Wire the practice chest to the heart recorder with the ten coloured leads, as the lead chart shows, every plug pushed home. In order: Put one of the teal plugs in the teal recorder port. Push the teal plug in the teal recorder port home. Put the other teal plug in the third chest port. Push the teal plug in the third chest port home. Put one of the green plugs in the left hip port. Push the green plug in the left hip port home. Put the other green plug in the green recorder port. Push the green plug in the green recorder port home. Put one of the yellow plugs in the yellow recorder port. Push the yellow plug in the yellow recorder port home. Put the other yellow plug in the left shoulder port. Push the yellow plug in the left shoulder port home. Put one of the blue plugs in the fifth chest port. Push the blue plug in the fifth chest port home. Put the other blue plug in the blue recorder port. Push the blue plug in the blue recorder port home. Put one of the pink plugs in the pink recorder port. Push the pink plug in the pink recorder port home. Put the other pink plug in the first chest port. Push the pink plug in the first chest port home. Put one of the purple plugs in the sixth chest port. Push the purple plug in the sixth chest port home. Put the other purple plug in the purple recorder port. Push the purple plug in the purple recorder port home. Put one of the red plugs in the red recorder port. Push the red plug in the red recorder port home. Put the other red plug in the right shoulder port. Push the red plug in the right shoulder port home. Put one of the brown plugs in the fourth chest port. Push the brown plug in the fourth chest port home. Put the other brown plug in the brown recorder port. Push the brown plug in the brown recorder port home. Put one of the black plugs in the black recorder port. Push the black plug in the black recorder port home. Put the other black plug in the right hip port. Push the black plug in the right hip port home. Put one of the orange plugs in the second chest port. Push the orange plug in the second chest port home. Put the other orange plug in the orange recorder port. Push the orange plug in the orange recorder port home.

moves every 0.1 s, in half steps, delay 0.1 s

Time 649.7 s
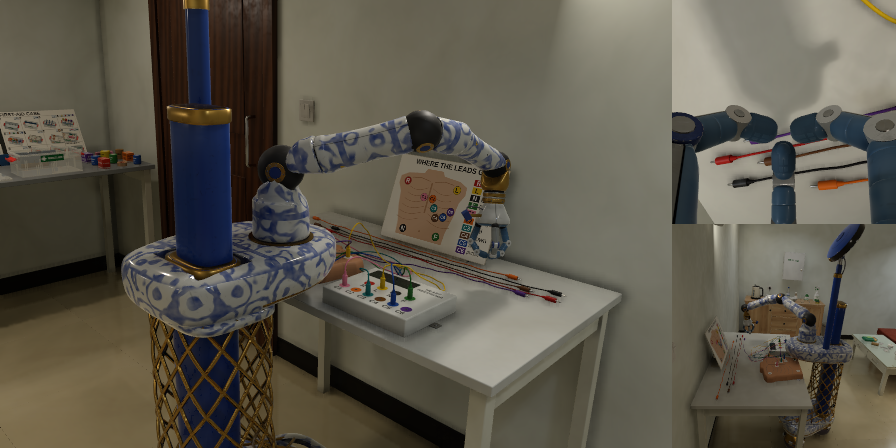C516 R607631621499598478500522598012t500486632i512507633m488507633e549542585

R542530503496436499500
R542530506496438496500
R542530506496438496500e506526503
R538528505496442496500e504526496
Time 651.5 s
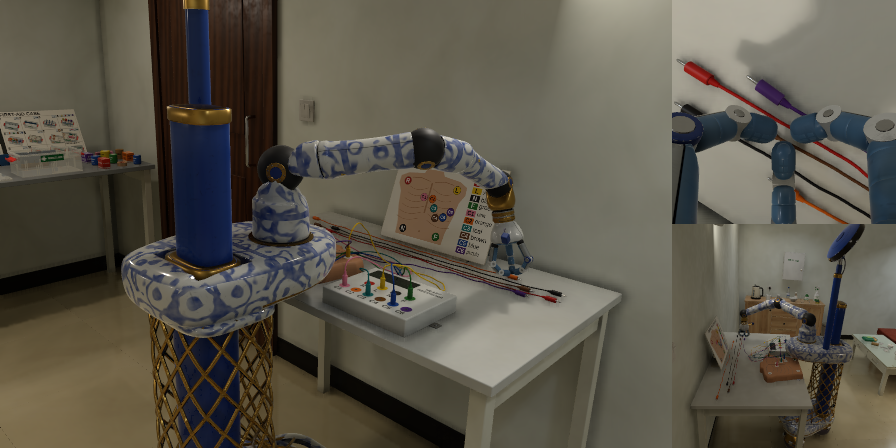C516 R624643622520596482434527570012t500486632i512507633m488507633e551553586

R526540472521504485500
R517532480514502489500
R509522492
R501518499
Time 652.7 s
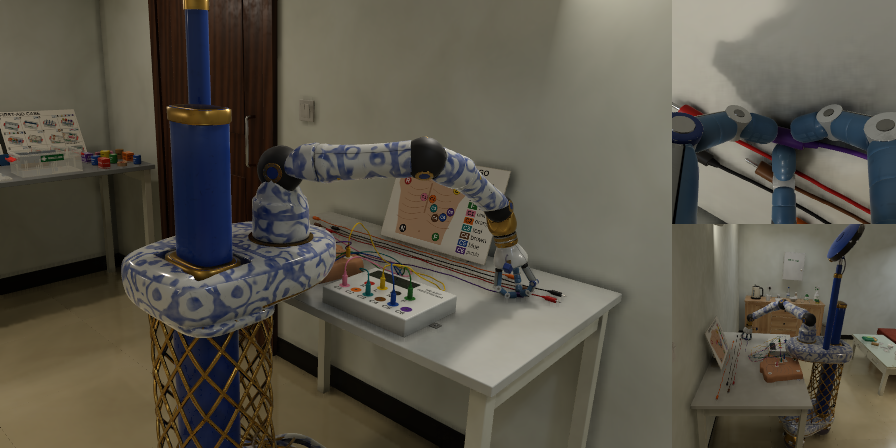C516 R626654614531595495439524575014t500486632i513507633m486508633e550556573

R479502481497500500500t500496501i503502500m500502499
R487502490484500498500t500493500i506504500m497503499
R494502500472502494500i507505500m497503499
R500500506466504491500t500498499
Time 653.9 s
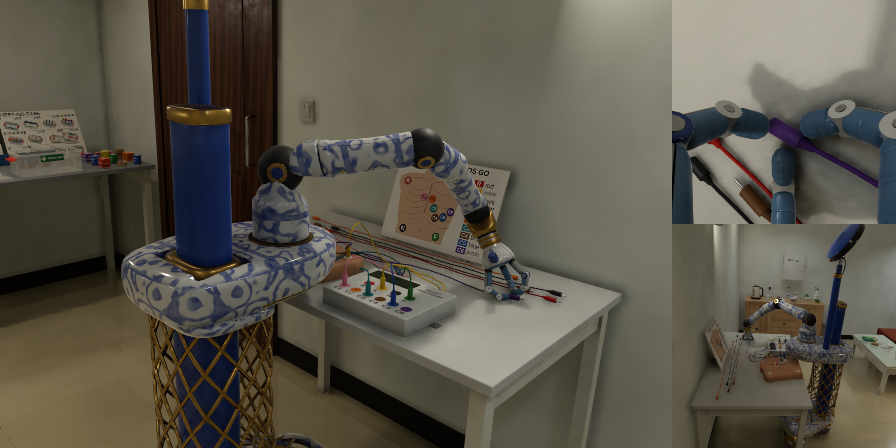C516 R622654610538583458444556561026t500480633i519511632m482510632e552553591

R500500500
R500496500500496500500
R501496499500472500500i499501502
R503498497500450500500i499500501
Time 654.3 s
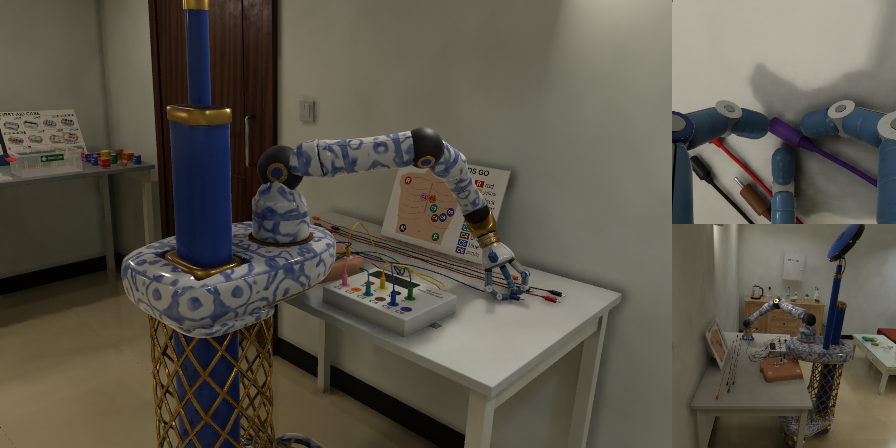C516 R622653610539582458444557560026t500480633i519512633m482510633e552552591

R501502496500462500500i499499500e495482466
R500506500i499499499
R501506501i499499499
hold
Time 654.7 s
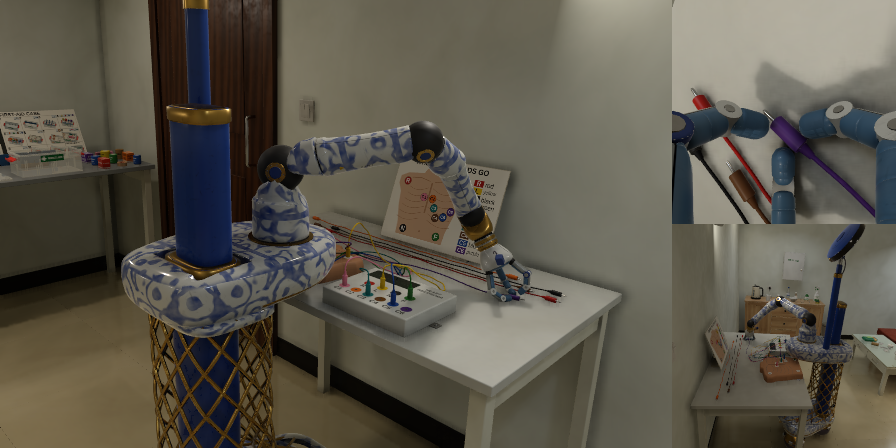C516 R622653610548582469431557545025t500480633i518510633m482510633e550548585

Ri499500499m500501500
hold
Rt500503500i497499500m503499500
R500502497499498499500t500505500i496498500m504498500
R500504497t500505500m504498500
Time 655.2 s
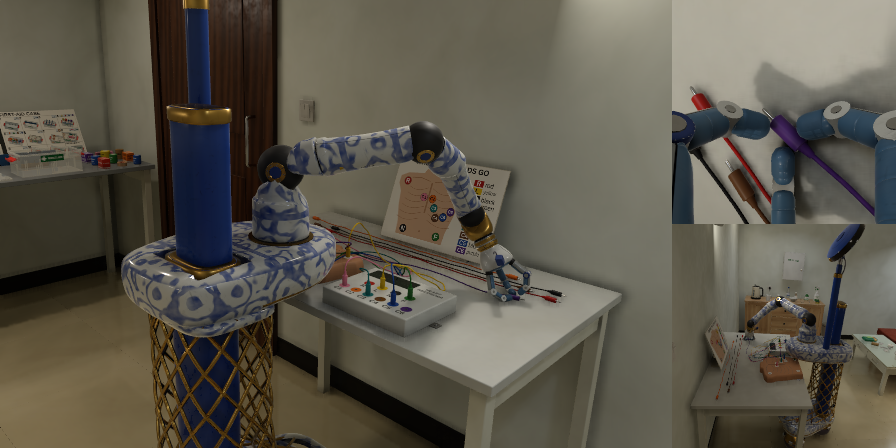C516 R622654610548582469431557545021t500481633i516509632m484509632e551549585

R500506497t500505500i496498500m505498500
R500506500500500500500t500504500i496498500m505499500
Rt500504500i496499501m505499501
Rt500500499i498501499m502501499
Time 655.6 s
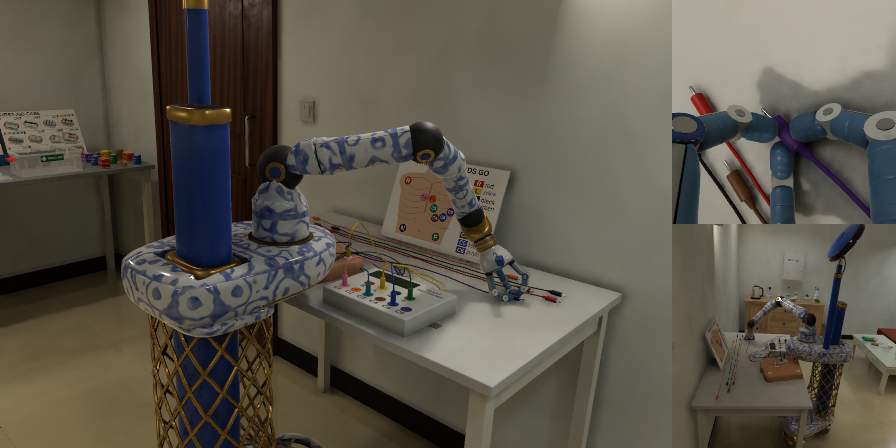C516 R622654610549582470431557544011t500486633i513506633m488505633e550548585

R501498499t500502498i496499497m504499497
R501488499i495499496m505499496
R497470497t500503498
R493458496
R492458494t500501499m505498496
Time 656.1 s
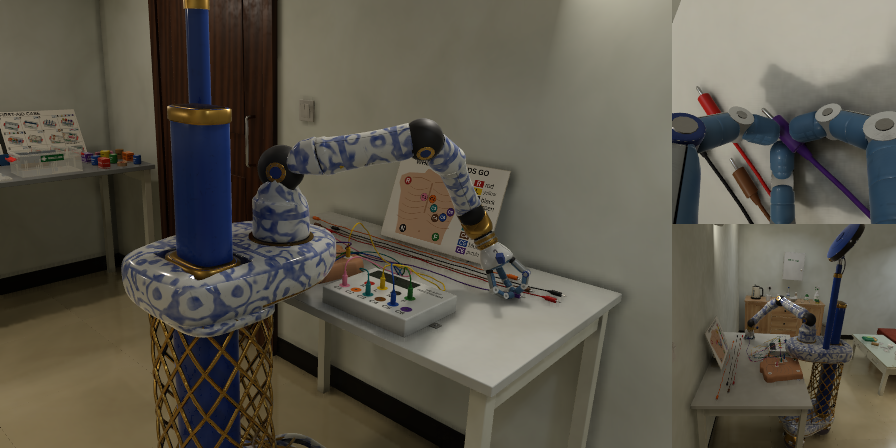C516 R622651610549582469431557544010t500488631i513506632m488505633e550546584

R493462496i494498496m506498496
R496476499
Rm506499496e497498491
hold
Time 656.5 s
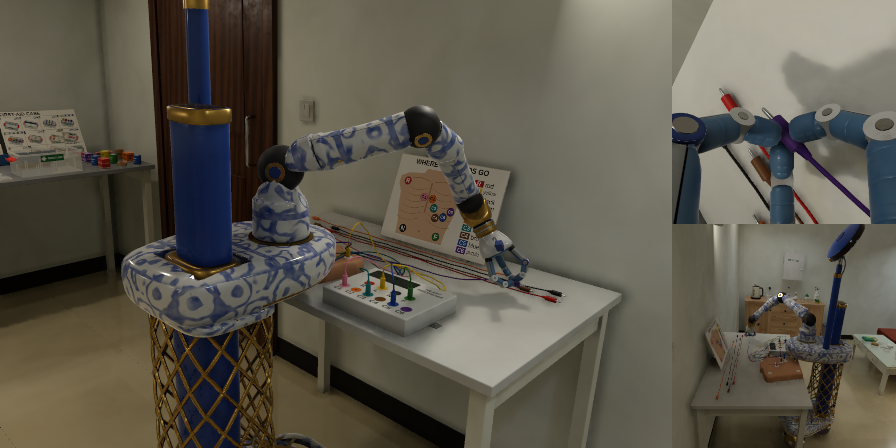C516 R621643609549582469431558544009t500489630i512506632m488505632e548539583

Rt500500501
hold
R496498499501502501500
R482486490506504509500i494499496
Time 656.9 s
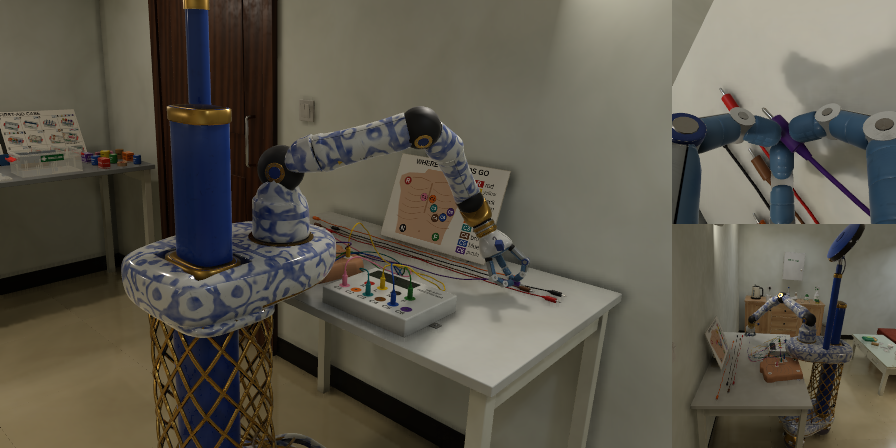C516 R621643609549582469431557544009t500489631i513506632m488505632e548540582

R465472479510506516500
R449460468515510521500
R437452461518512527500e462454433
R430448457521514530500e457456425
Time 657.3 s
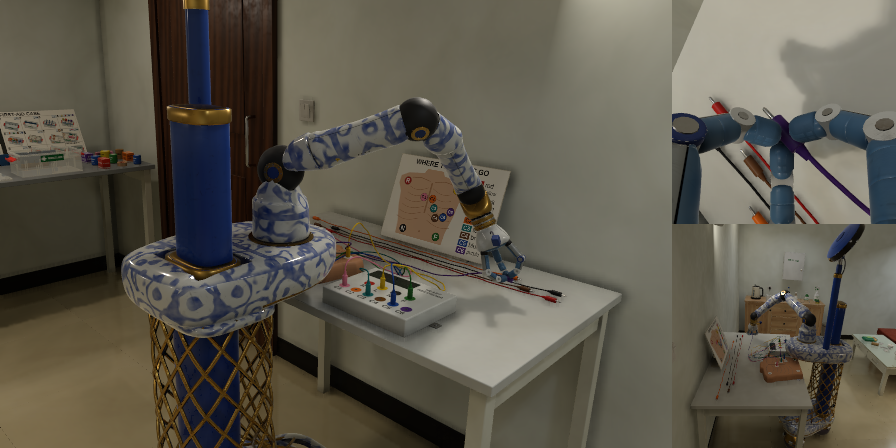C516 R614638605539588473428547551009t500489631i512506632m488505632e544533576

R427448457522514531500e451462425
R427452457525514531500e450470426
R424460454525514531500e448480425
R423470453525514528500m507500496e448488425
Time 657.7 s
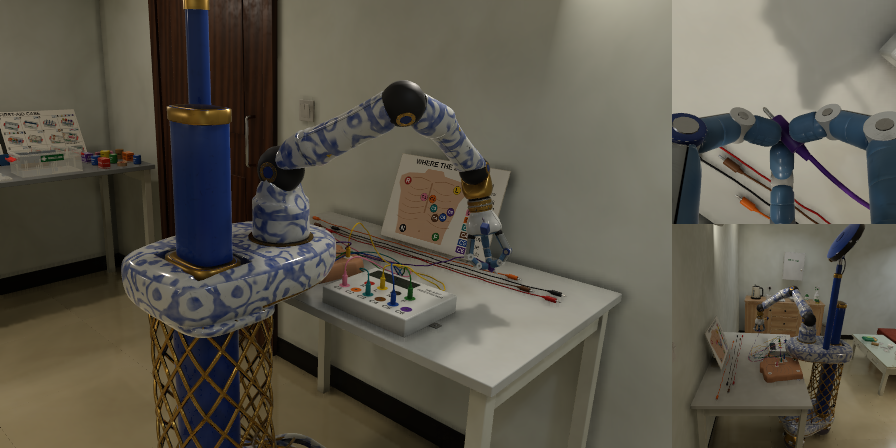C516 R598627596518597485426523564009t500489631i512506632m488505632e534524560

R420480453525514528500e445498425
R417488450528514529500
R416494448528514529500t500499501m506499496
R414498447529514527500
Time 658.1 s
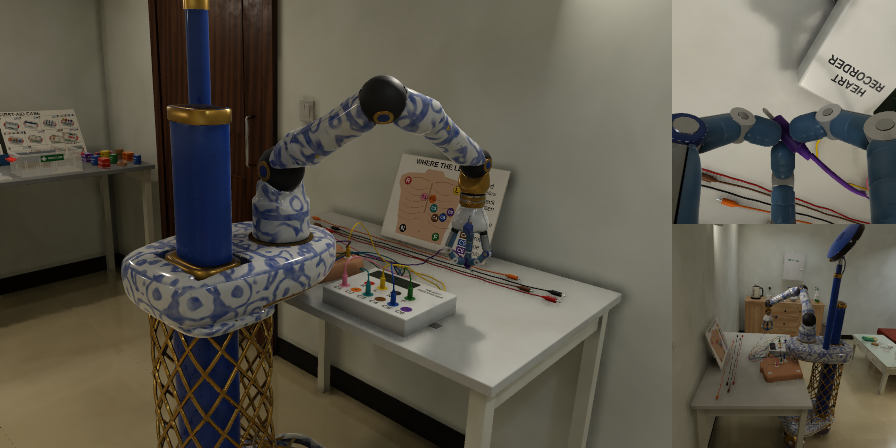C516 R580623586498600503432496573009t500489631i513506632m488506632e521523544

R413502448528514526500e434526427
R413502448530514524500i493499496
R413502448531514526500
R414502450532514524500
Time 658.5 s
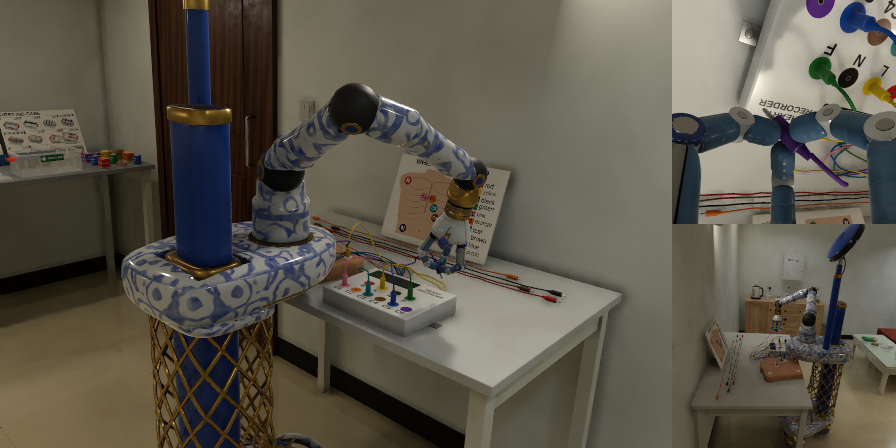C516 R561622575482595525442470576010t500488631i513506632m488506632e506527529

R420508453530514521500
R445532467525512517500
R473556484520508514500e493570467
R492560494511504509500i494499496
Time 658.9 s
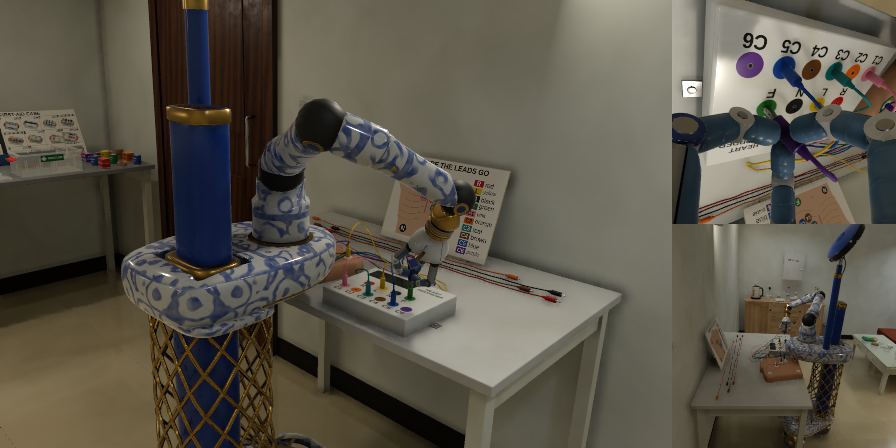C516 R545625567473584546456446572010t500488631i512506632m488506632e493535518

R497546500
R499524501
R500508500
hold
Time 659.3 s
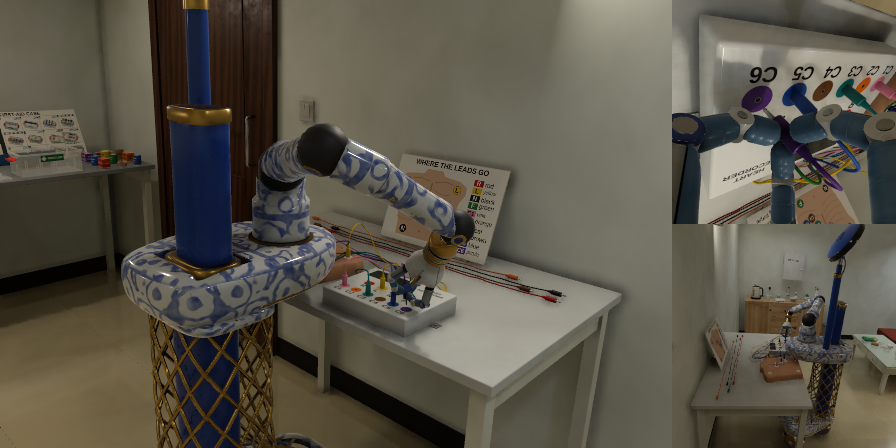C516 R544634566470581551460441570010t500488631i512506632m488506632e494544515

hold
R499504499
R500510497
R500510500
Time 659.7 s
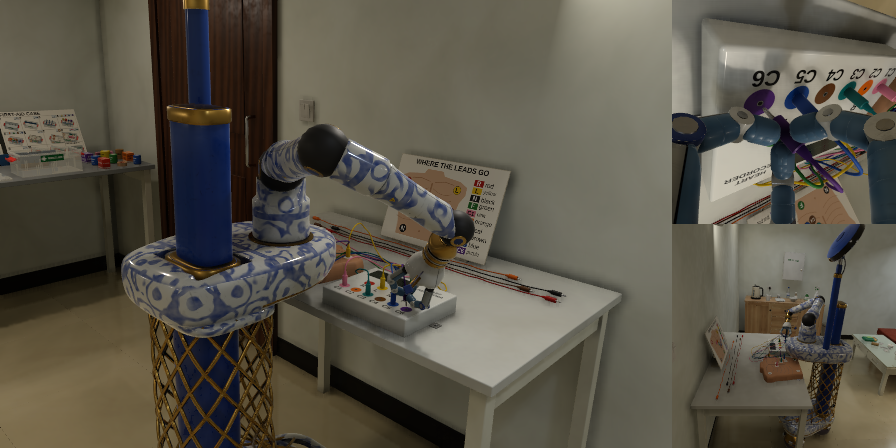C516 R544636566470581551460441570010t500488631i512506632m488506632e494544515

R500508503
R500508506
R501506507
R503504506
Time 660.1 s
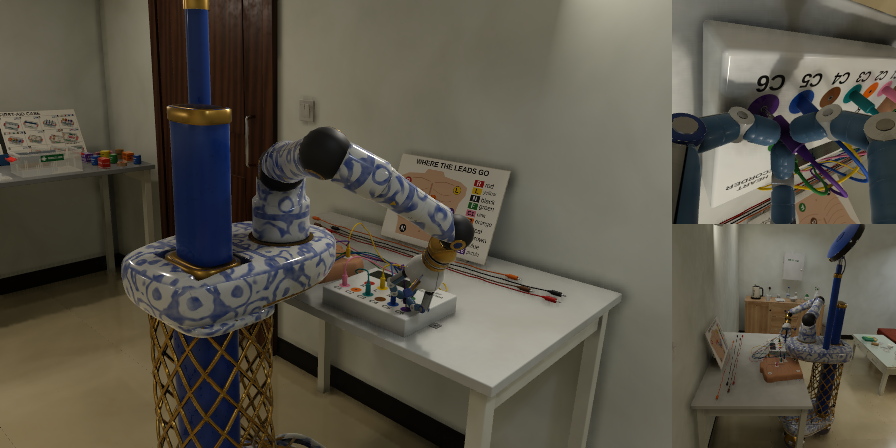C516 R544637567470581551459441570010t500488631i512506632m488506632e495545515

R500504503
hold
Ri494498496m507499496
R500500500
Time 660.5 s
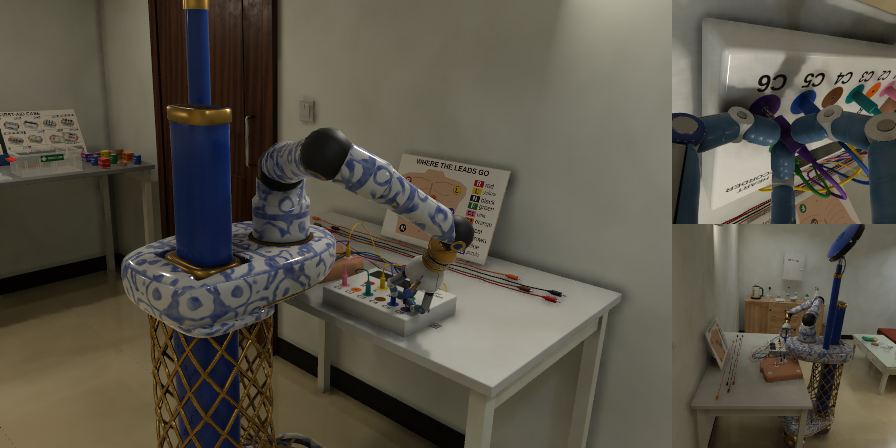C516 R544638567471581551460441570011t500488631i512507632m488506632e496545515

hold
hold
hold
hold
R501500496492500494500t500501500i493496495m508498495
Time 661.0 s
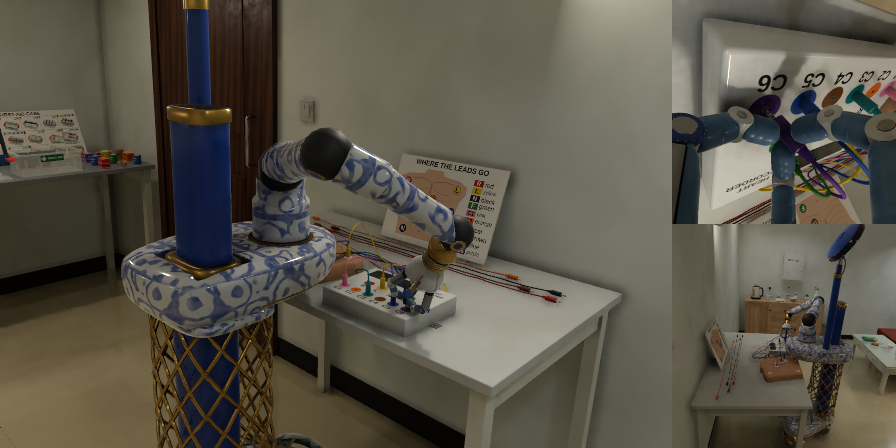C516 R544638567471581551459441570011t500488631i512507632m488506632e496545515

R503500492482500490500t500504498i489494492m512496491
R501500490477500489500t500507495i488493491m512494491
R504500490479498487500t500506496i488494492
R501502493
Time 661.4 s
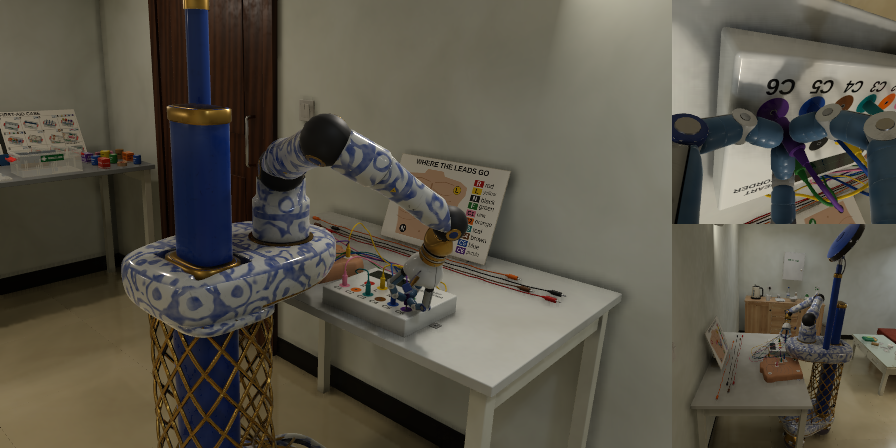C516 R544638566475588542456452576008t500490630i513506632m489506631e495539517

R500506497494500497500t500503499i487495492
R501508499
R500508500t500502499i487495491
R500508500
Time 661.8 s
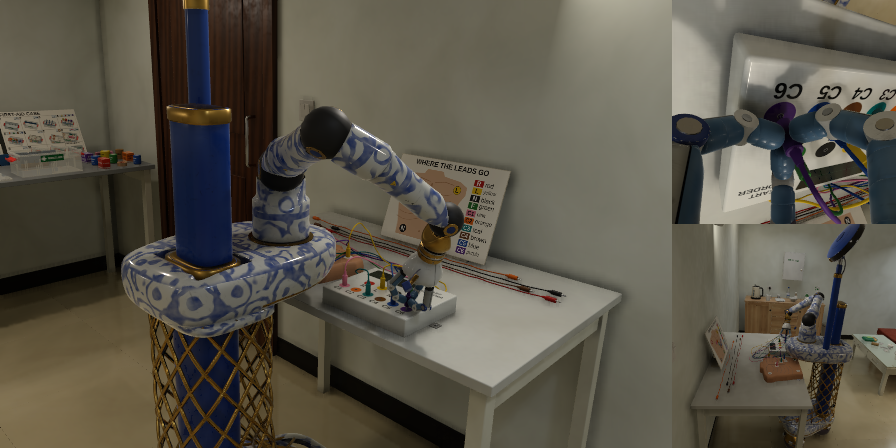C516 R545639564479591536454458578007t500491629i513506632m488505631e496536519

Rm513495491
Ri486495491
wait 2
R499502501i486496490
R499502504
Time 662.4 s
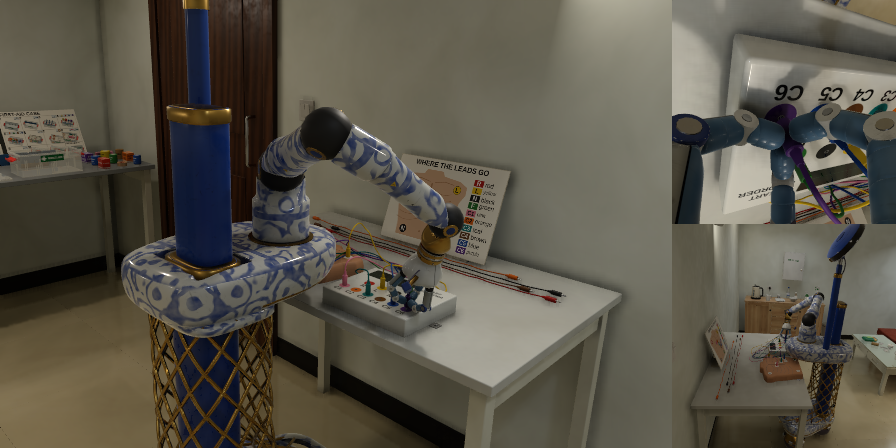C516 R545640565479591536454458578007t500491629i513506632m488506631e496536518

Rt500501500
R499504501
R499506501
hold
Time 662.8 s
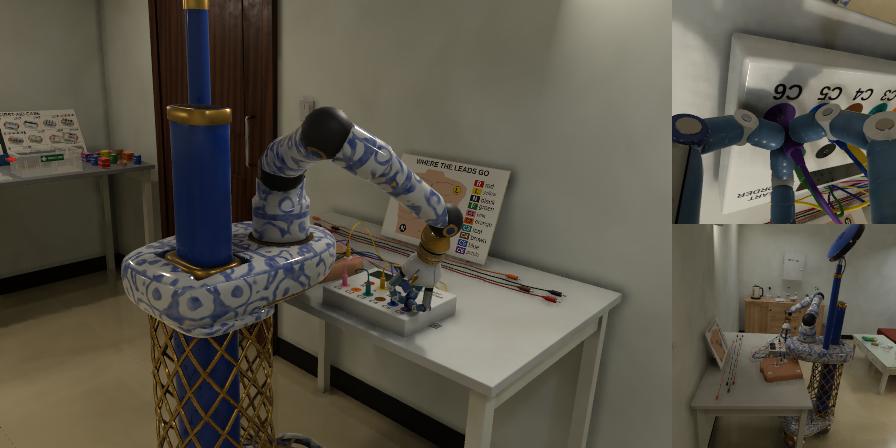C516 R545640565479591536454458579008t500491629i512506632m488505631e496536519

Ri486497491m514496491
hold
Ri485497490
hold
Rt500503499i483496488m516495488
R499502501t500508496i477492481m522491481
R499500501t500507497i482492486m518493486
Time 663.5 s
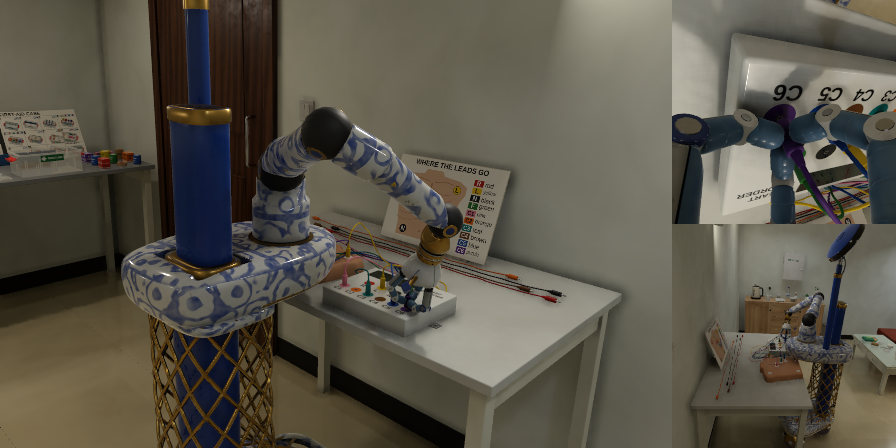C516 R545640565479591536454458579008t500491629i512506631m488505631e496536519

Rt500502499i493497496m507497496
Rt500499500i501500500m499500500
Rt500498500i501501500
Rt500497500i502501500m498501500
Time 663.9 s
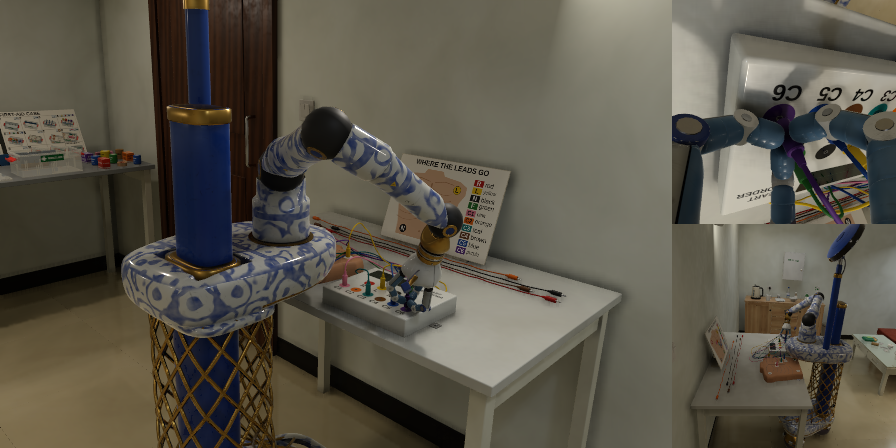C516 R544640565479591536454458579008t500491630i512506632m488505632e496536519

Rt500497500i502502500m498502500
Rt500497500i502502500m498502500
hold
Rt500497501i500501500
Rt500497502m499501500
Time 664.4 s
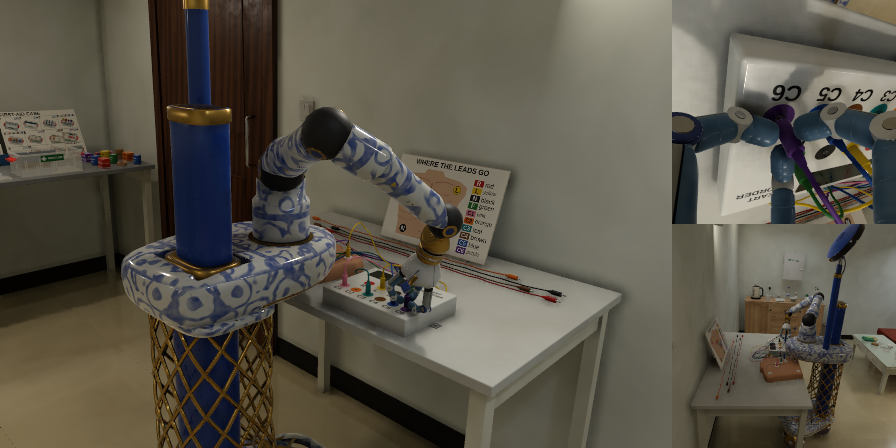C516 R544640565479591536454458578016t500486630i515508632m485507632e496536519

R500498500499500499500t500497503i500501501m500501501
R500496503487500493500t500497502m500501501
R500496503473500484500
R499496504468500481500e507434538
R497494503466500480500
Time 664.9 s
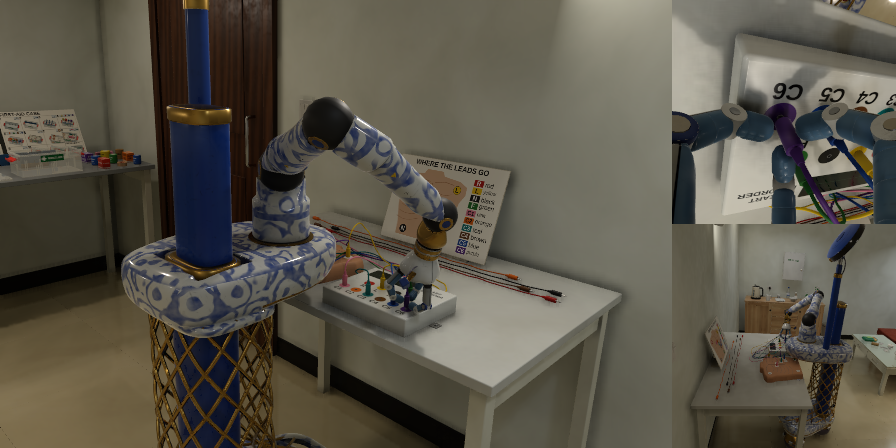C516 R545640565484595527452469582019t500483632i515509633m485508633e496530522

R497494503466500480500
R499496504468500481500
R500496503480500489500
hold
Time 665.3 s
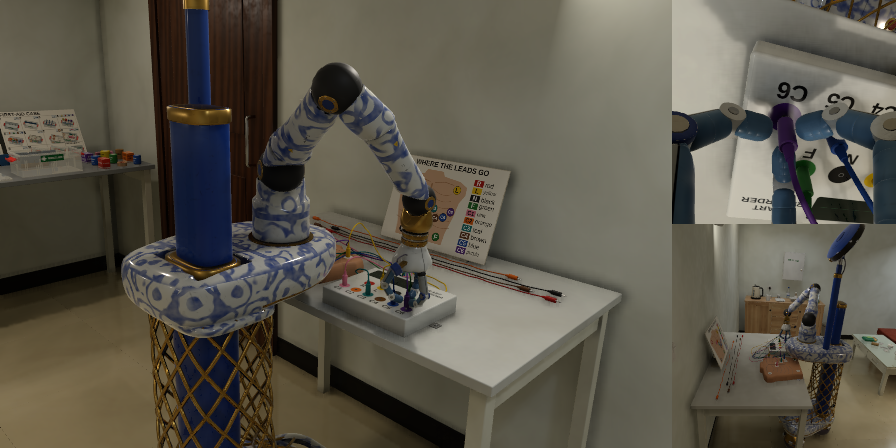C516 R544639565498600502450497586019t500482632i515509633m485509633e501515534

hold
Rt500503500i497498500m503499500
Rt500505500i496497500m505498500
Rt500505500i495497500m505497500
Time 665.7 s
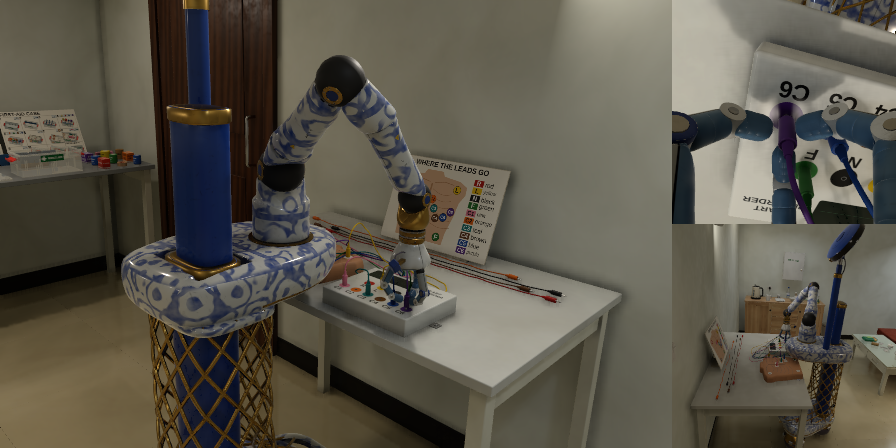C516 R544639565500600500450500586018t500483632i515509633m485508633e501514536

Rt500504500i495497500m505497500
Rt500504500i500500499m500500499
Rt500499500i498499499m502499499
Rt500506495i490495492m510494492
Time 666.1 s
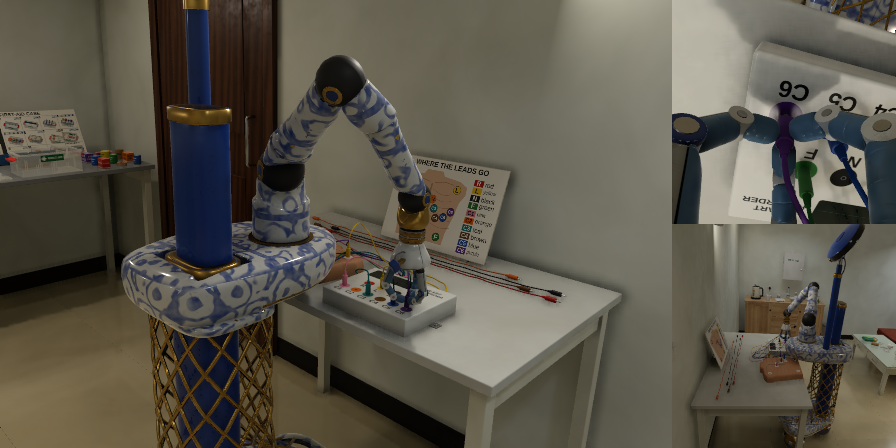C516 R544639565500600500450500586010t500488633i512506634m489506634e501514536

Rt500511491i481490485m518489485
Rt500516487i477487478m523487478
Rt500515488i478488479m522488479
R501500499m522488480
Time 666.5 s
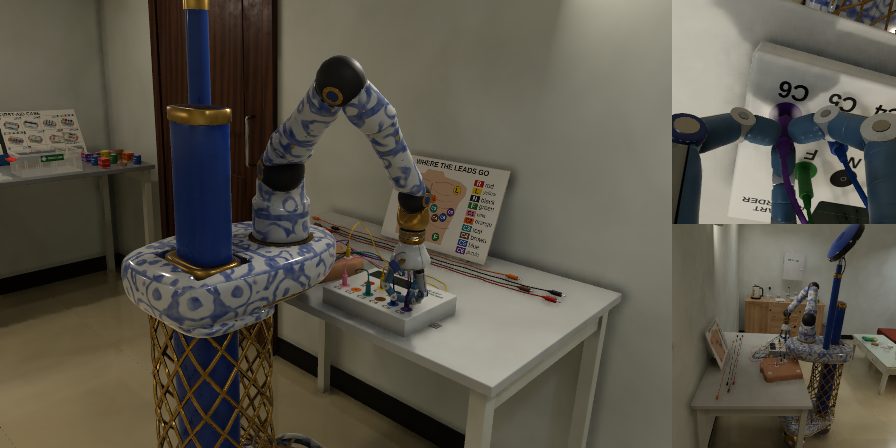C516 R544639565499600500450500586007t500489631i511506632m490505632e502514536

R501504499
R500508500i478488480
R500512500
R501516499
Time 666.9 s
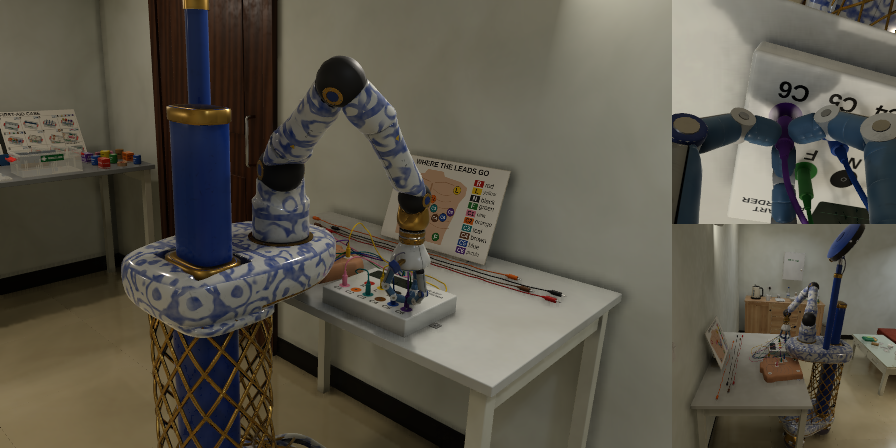C516 R544639565500600500450500586007t500489631i511506632m490506632e502514536

R501518499
R501518499
hold
hold
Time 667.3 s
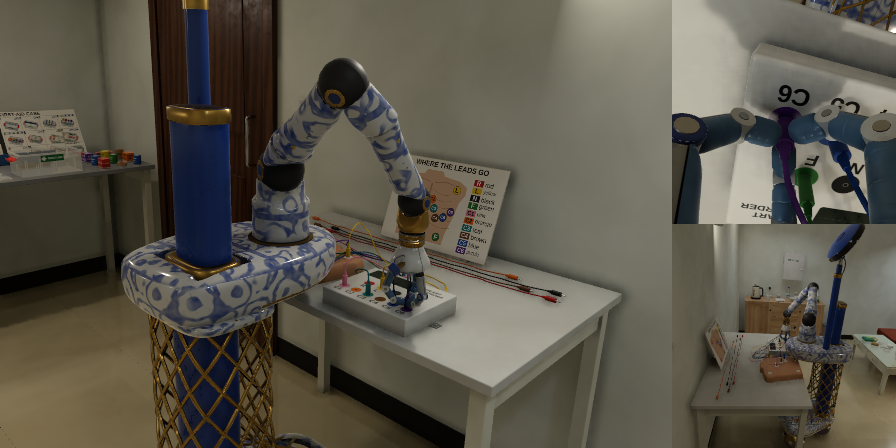C516 R544641565500600500450500586007t500489631i511506632m490506632e503515536

hold
Rt500511492i482490486m517490486
R503508500t500504498i493496496m507496496
R503504500t500499500i500500501m500500501
Ri501501500m499501500
Rt500498500i501501500m498501500
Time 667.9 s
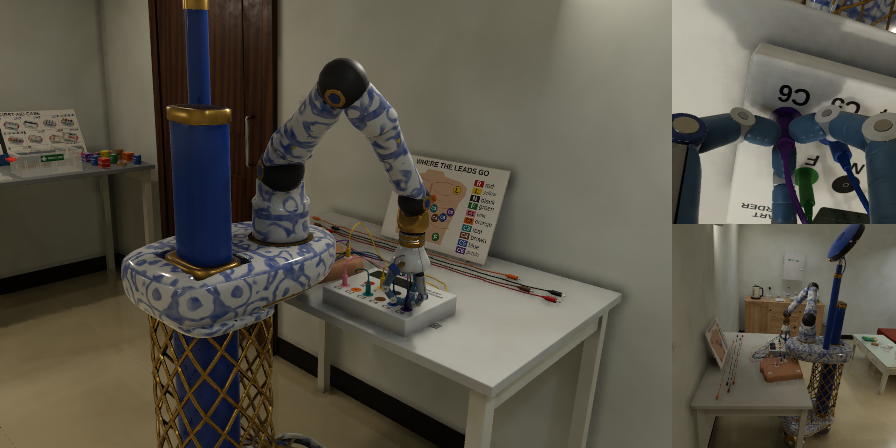C516 R544641565500600500450500587009t500488631i512507632m490506632e503515536

Rt500497500i501501500m498501500
Rt500493501i504502500m494503500
Ri505503500
hold
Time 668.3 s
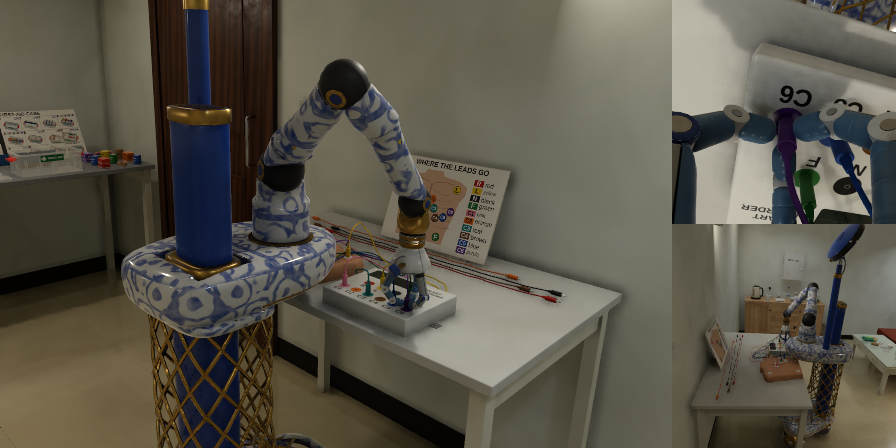C516 R544641565500600500450500586017t500483632i515508633m486508632e503515536

R499496501i502501500
R499478501t500499501
R501454499e467474504
R504432493497498497500e453462512
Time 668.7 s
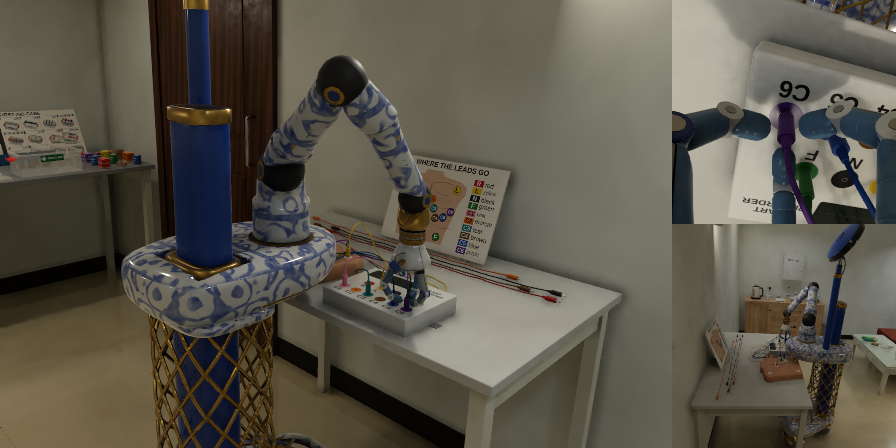C516 R544639565500600500450500586024t500481632i518510633m483510632e502514537

R514420492493496496500e453454524
R541426507490494496500
R568442529489494494500
R583464544487494493500
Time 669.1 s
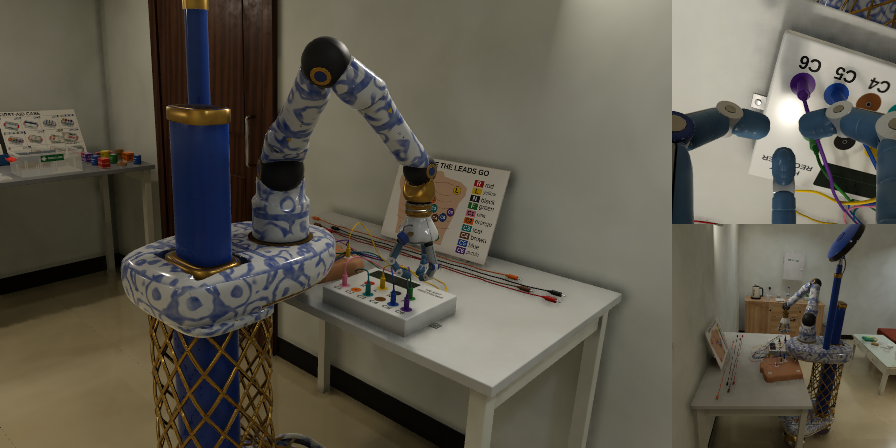C516 R550622566503600494447507585024t500480633i518510633m483510632e495505541

R589480553487494490500
R589492556487492490500e575518536
R589498556487492490500e576526535
R590500557487494490500e575528542
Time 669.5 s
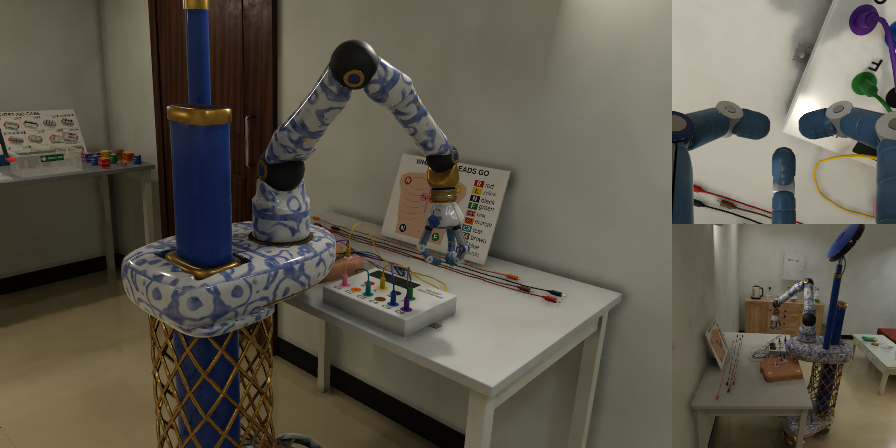C516 R570619577510598485443518580024t500480633i518510633m483510632e508506550

R589500559487494490500e572530547
R589500559487492490500e568532549
R589502556489492489500e563536553
R589506556487492487500e560540556
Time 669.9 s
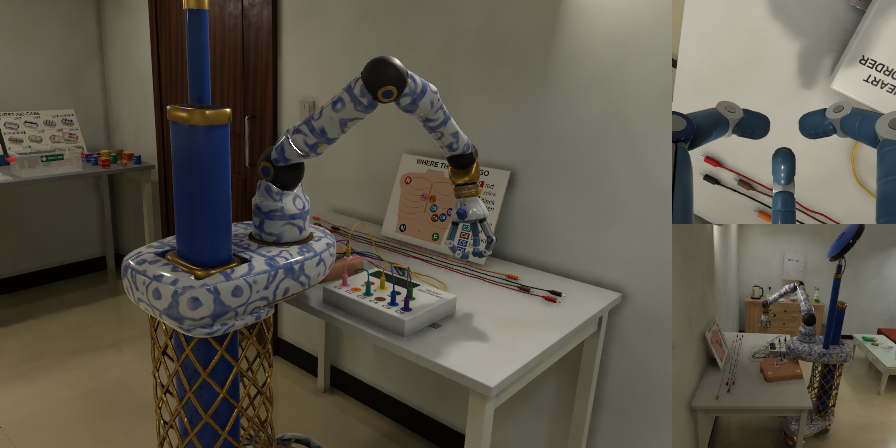C516 R587619587515596478441527576024t500480633i518510633m483510632e524513559

R589512556487494487500e560546558
R587522552487494487500e559552560
R586534550487492487500e555558561
R583544547487492487500e550566563
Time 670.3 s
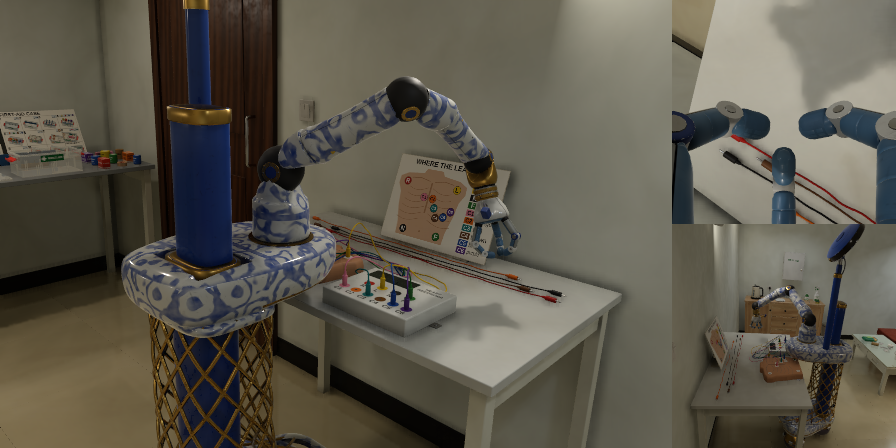C516 R608622601525592469440539570024t500480633i518510633m483510632e538524572

R579552546487492487500
R576554543489492486500
R575554542489492486500
R566548536490492487500
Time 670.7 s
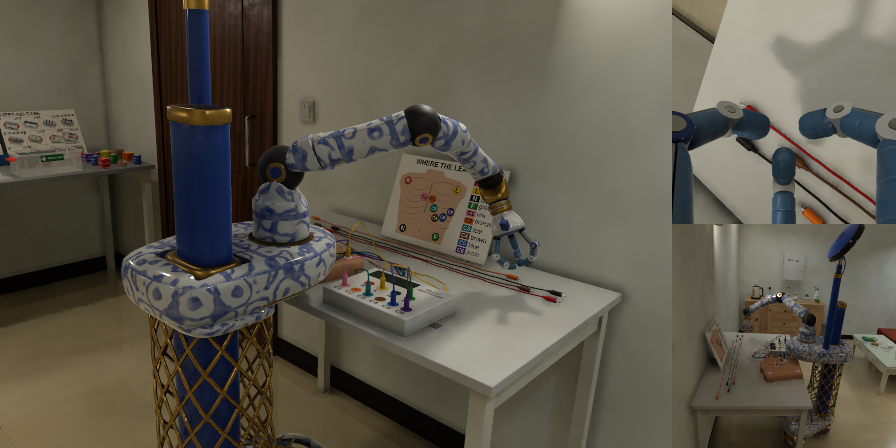C516 R626633611533587463440549563024t500480633i518510633m483510632e548539586

R556542532492494489500
R545532523494496491500
R532524516496496493500
R518512507
